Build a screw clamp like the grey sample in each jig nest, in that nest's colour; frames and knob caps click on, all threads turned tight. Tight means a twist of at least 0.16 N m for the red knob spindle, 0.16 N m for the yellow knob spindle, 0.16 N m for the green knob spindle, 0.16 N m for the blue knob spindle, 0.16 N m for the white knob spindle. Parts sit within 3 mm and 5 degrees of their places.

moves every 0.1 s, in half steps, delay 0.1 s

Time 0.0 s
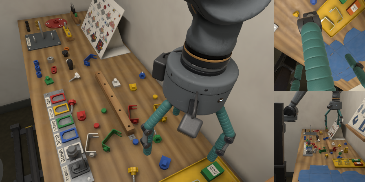C543 R527589307500600500590500543128e473500290

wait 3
R498500502 B500500499
B501500498
R498500502500498500500 B501500497
R499500504 B501500496
R499500504500498500500 B501500496
R499500504 B502500496
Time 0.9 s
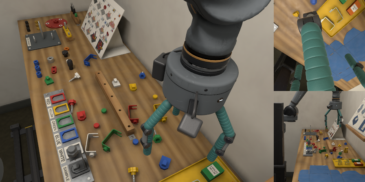C543 R527589307500600500590500543128e473500290

R497500507500498500500 B502500495
R495500509500496500500 B502500494
R495500507 B502500493
R497500505500498500500 B502500493
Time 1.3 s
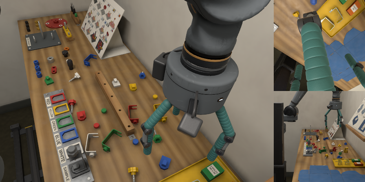C543 R527589307500600500590500543128e473499291

R497500507500498500500 B502500492
R496500511500496500500 B503500492
R496500511500496500500 B503501491
R496500511500496500500 B503501490
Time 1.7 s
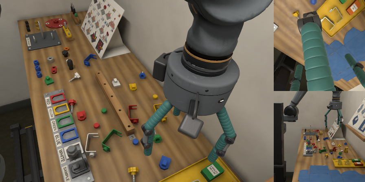C543 R527589307500600500590500543128e473499291

R493500509500496500500 B504500490
R496500511500496500500 B504500489
R496500513500496500500 B504500489
R494500513500494500500 B504500488
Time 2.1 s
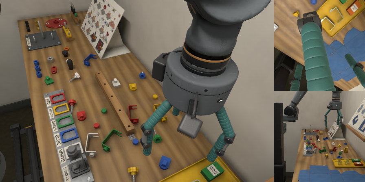C543 R527589307500600500590500543128e473499291

R494500511500494500500 B504501488
R494500513500494500500 B505501487
R494500513500494500500 B505500486
R494500515500494500500 B505501485
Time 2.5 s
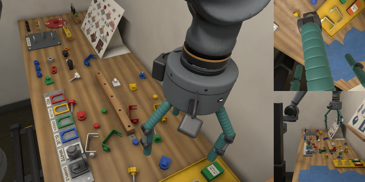C543 R527589307500600500590500543128e472499292

R495500517500494500500 B505501485
R492500513500494500500 B506501485
R494500515500494500500 B506501484
R495500517500494500500 B506501484
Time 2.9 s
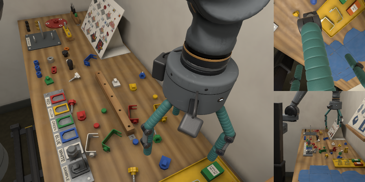C543 R527589307500600500590500543128e472499293

R495500519500494500500 B506501483
R493500517500494500500 B506501483
R493500517500492500500 B506502482
R493500517500492500500 B507502482
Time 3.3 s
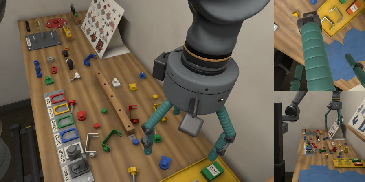C543 R527589307500600500590500543128e472499294

R493500517500492500500 B508502481
R495500521500492500500 B508502481
R495500521500492500500 B507502480
R495500519500492500500 B507502480
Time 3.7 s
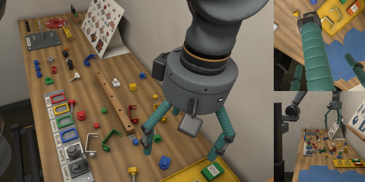C543 R527589307500600500590500544128e472499295

R495500517502492500500 B508502480
R495500521502492500500 B508503479
R494500523500492500500 B508503479
R493500521500492500500 B508503479
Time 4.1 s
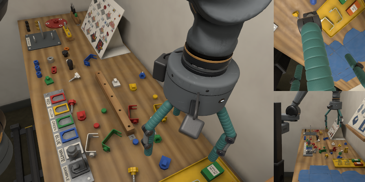C543 R528589307500600500590500544128e472499295

R495500521500492500500 B508503478
R496500523500492500500 B509503477
R496500525500490500500 B509504477
R496500525500490500500 B509505477
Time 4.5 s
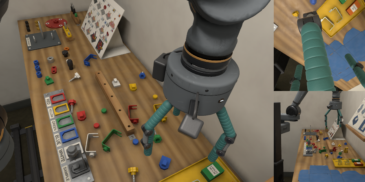C543 R528589307500600500590500543128e471499297

R496500523500490500500 B509504477
R497500521500490500500 B509504477
R500502524500490500500 B509505476
R498500525500492500500 B509505476
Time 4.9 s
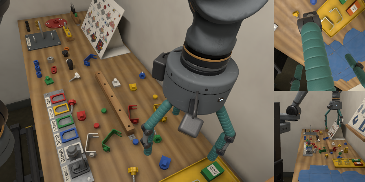C543 R528589307500600500590500544128e471499298

R496498525500492500500 B509505476
R498500525500490500500 B509505476
R500500524500490500500 B510506475
R500500526500490500500 B510506475
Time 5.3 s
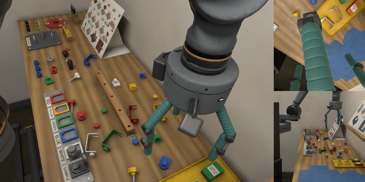C543 R528589307500600500590500544128e471499300

R498500527500490500500 B509506475
R500500526500490500500 B509506475
R502500524500490500500 B509507475
R502500526500490500500 B509507475
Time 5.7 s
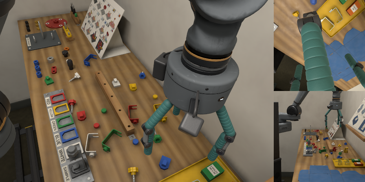C543 R528589307500600500590500543128e471499301

R499500529502490500500 B509507475
R500500528502490500500 B509507474
R502500526500490500500 B509507474
R504500528500490500500 B509508474
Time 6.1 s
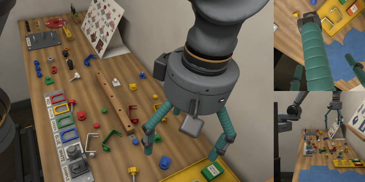C543 R528589307500600500590500543128e471500302

R502500528500490500500 B509508474
R501500530500488500500 B508508474
R503500530500488500500 B508508474
R504500528500490500500 B508508475
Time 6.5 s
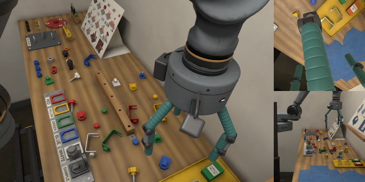C543 R528589307500600500590500544128e471501304

R506500527500490500500 B508509474
R505500530500490500500 B508509475
R505500530500490500500 B508509474
R505500532500490500500 B507508475
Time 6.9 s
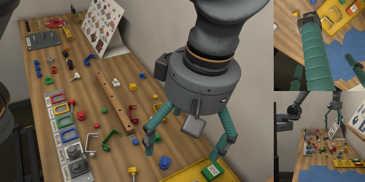C543 R528589307500600500590500544128e471501306

R507500529500490500500 B507509475
R507500529500490500500 B507509475
R505500530502490500500 B507509474
R507500531502490500500 B506509475
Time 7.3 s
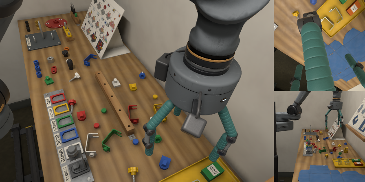C543 R528589307499600500590501544128e471502307

R507500529500490500500 B506509475
R507500529500490500500 B506509476
R509500531500490498500 B506509476
R509500529500490498500 B506509476
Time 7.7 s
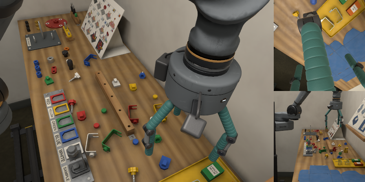C543 R528589307499600500590500544128e470503308

R507500529500492500500 B505509476
R507500529500492500500 B505509476
R509500529500490500500 B505509476
R511500531500490500500 B504509476
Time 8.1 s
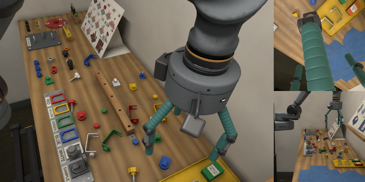C543 R528589307500600500590500543128e470504309

R509500531500490500500 B504509477
R509500529500490500500 B505509478
R509500529500492500500 B504509478
R509500531500492500500 B503509478
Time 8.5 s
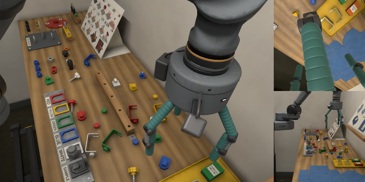C543 R528589307500600500590500544128e470505310

R509500529500492500500 B504508478
R509500529502492500500 B504508479
R511502531500492500500 B502508479
R508500527500492500500 B502508480
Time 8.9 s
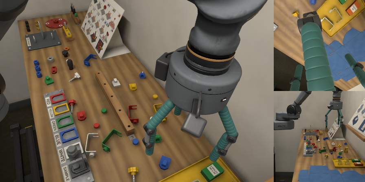C543 R528589307500600500590500544128e470506311

R508498527500492500500 B503508480
R511500529500492500500 B503507480
R511502529500492500500 B502507480
R508500525500492500500 B502507481
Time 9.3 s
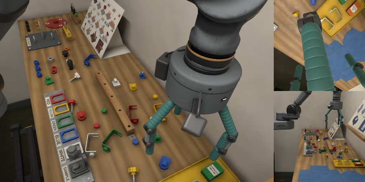C543 R528589307500600500590500544128e470507312

R506498523500492498500 B502507482
R510500527500492498500 B501507482
R510500527500494500500 B501507483
R510500525500494500500 B502506483
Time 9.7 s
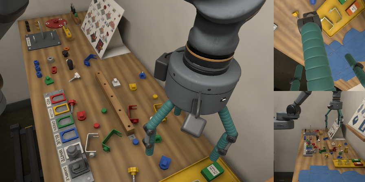C543 R528589307500600500590500544128e470508313

R508500525500492500500 B502506484
R508500525502492500500 B501506484
R508500523502494500500 B501506484
R507500521500496500500 B501505485
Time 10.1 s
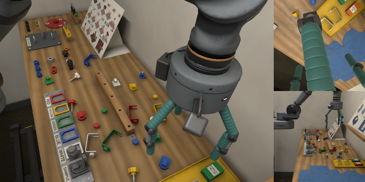C543 R528589307500600500590500544128e470508313

R507500521500496500500 B501505486
R509500521500494500500 B501505486
R507500519500494500500 B500505487
R505500519500494500500 B500505488
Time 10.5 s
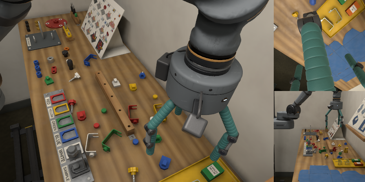C543 R529589307500600500590500544128e470509313

R505500517 B501504488
R507500519500496500500 B501504488
R509502519500494500500 B500504489
R506500515 B500504490
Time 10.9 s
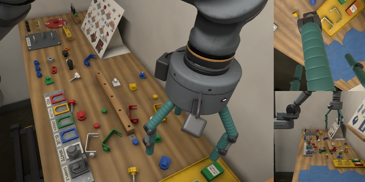C543 R528589307500600500590500544128e470510314

R504498514500496500500 B500503490
R505500515 B500503491
R506502513500496500500 B501503491
R506500513 B500503492
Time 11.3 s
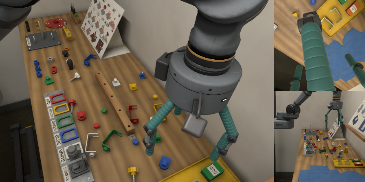C543 R528589307500600500590500544128e470511314

R504500512500498500500 B500502493
R502500510500498500500 B500502494
R504500510500498500500 B500502494
R504500510500498500500 B500502494
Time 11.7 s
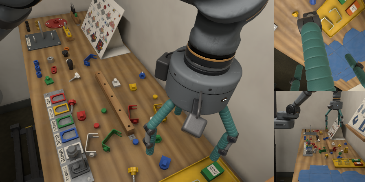C543 R528589307500600500590500544128e470511314

R503500508500498500500 B500502495
R501500506500498500500 B500501496
R503500506 B500501497
R503500504500498500500 B500501497
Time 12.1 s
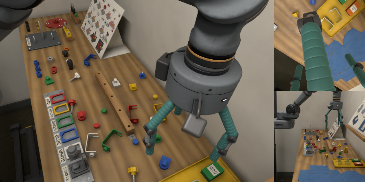C543 R528589307500600500590500543128e470511314

hold
R500500502 B500500499
R500500502
hold
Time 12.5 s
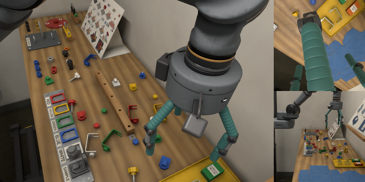C543 R528589307500600500590500544128e470512314

hold
R500502500
R500514500e500514500
R500530500e500530500
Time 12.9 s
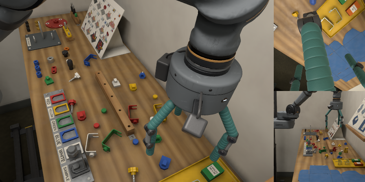C543 R528589307500600500590500544128e470512314

R500544500e500540500
R500552500e500542498
R500548500e500542500
R500542498e500540500
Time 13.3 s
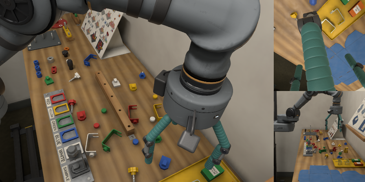C543 R528599307500600500590500544128e470519314

R500538498e500540500
R500540500e500540500
R500540500e500540500
R500538500e500540500
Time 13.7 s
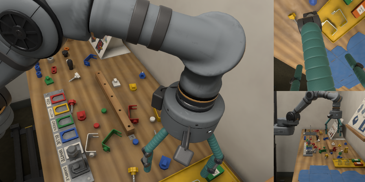C543 R528609307500600500590500544128e470530314

R500530500e498540500
Re498528500
hold
hold
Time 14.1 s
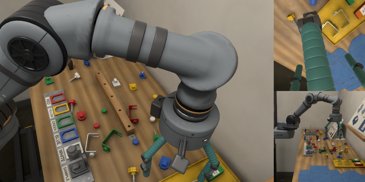C543 R528613307500600500590500544128e470536314

R500502500
hold
hold
R500492502500514500500
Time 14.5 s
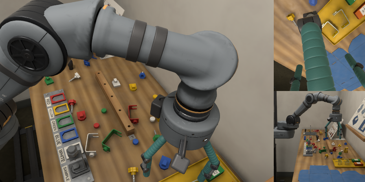C543 R528613307500600500590500544128e470536314

R501482504500530500460
R501482508500556500460
R502490510500580500460
R502498514500596500460
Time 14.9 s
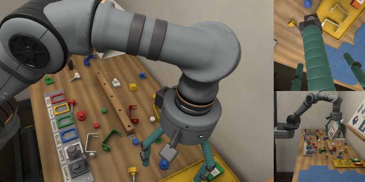C543 R529610308500600500599500514118e470535315

R503504516500602500460
R503508518500604500460
R503510520500604500460
R503512522500606500463
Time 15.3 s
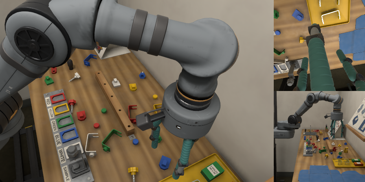C543 R529611312500600500581500441082e471535319

R503514522500604500500
R503518522500604500500
R503520522500604500500
R506524523500604500500
